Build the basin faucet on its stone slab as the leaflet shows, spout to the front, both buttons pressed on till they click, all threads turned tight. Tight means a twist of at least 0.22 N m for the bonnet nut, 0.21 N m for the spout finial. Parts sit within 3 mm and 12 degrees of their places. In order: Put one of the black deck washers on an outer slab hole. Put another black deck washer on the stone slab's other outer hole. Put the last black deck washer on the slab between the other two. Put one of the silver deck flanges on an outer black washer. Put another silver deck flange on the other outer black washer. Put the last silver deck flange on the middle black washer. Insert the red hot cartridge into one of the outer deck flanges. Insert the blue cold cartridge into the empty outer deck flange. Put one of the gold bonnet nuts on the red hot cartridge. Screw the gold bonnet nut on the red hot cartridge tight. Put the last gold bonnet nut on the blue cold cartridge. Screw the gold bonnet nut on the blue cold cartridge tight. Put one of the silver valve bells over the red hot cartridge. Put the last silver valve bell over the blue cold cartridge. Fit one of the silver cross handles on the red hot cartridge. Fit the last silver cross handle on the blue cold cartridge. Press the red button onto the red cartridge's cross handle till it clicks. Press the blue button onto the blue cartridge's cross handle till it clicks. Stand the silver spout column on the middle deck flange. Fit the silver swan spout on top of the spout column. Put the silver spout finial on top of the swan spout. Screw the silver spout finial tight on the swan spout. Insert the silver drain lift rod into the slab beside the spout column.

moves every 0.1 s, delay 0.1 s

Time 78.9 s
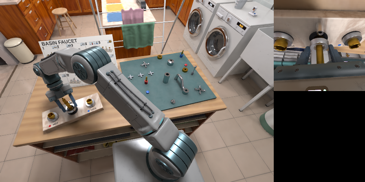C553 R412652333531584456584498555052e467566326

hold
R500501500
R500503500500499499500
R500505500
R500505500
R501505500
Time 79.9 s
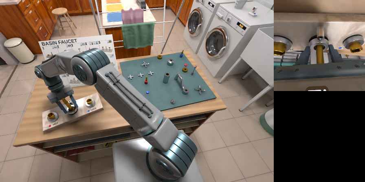C553 R412656333532584456583497555052e466568326

hold
hold
hold
R500500500500500500516
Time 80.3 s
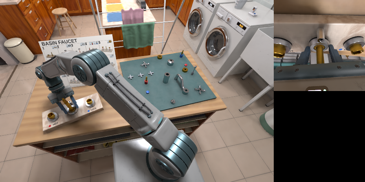C553 R412657333532584456583497555052e466569326

hold
hold
hold
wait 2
R500488500
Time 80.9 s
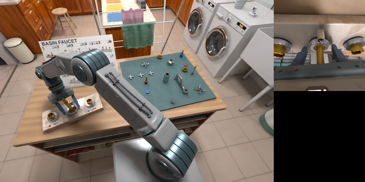C553 R412657333532584456583497555068e466569326

R500474500
R501460500
R501452500
R502448500500501500500
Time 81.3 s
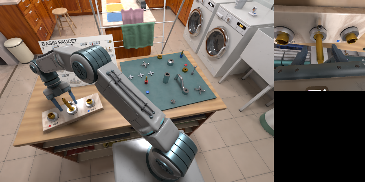C553 R412645333532584456583497555068e468564325

R506448501500502500500
R517456505502507501500
R529467508503512502500
R539483511504515502500
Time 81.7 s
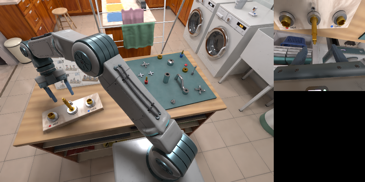C553 R417625334527586456587497549068e475553322

R542497512505517502467
R543505512506518502500
R543507513506518502500
R544507514506517501500
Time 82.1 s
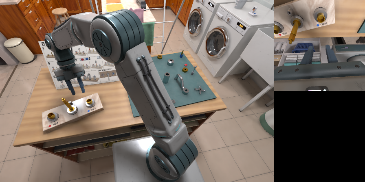C553 R435624339513590458597498526035e491538318

R543507515506517501500
R542507516506517501500
R542507517506518500500
R542508519507518499500
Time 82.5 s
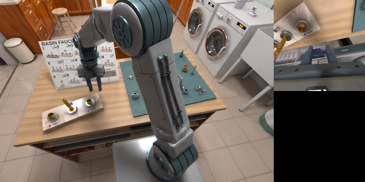C553 R453627346502593464600498500035e504529313

R541507520507517499500
R541507522506517499500
R541507523506517499500
R540508524506517498500
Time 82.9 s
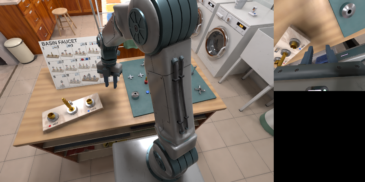C553 R471630355494596473596498474035e512525309

R539507525506518498500
R539507527506518497500
R539507528506517497500
R538507529506517496500
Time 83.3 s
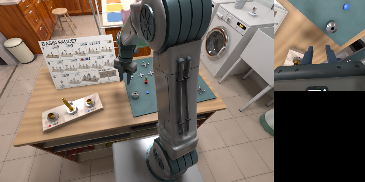C553 R487633366492598484586499449035e517524309

R538507530505517496500
R538507530505517496500
R538507530505518496500
R538507530505518495500
